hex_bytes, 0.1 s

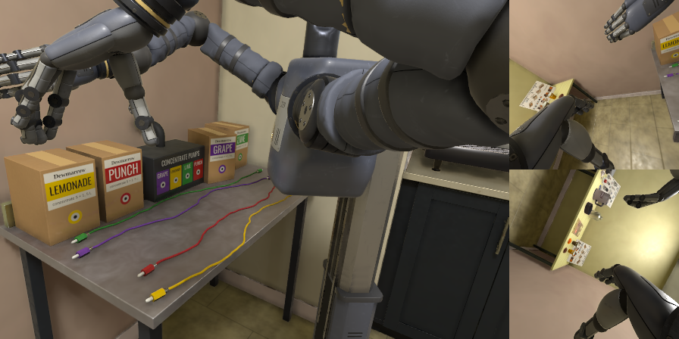R -424 61 573, -95 28 -14, 15 1 -99, 96, tips 15 -12 123, 21 106 124, 4 106 125, -13 107 122, -28 104 102. L -176 83 355, 0 100 0, 100 0 8, 96, tips 15 12 123, 21 -106 124, 4 -106 125, -13 -107 122, -28 -104 102. Base. Camera 523, 2 30 95, 100 -8 0

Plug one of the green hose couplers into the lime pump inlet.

8517C98468DA938A12000800800800800800800800800800800800800800800800800800800800800800000800800800800800800800800800800800800800800800800800800
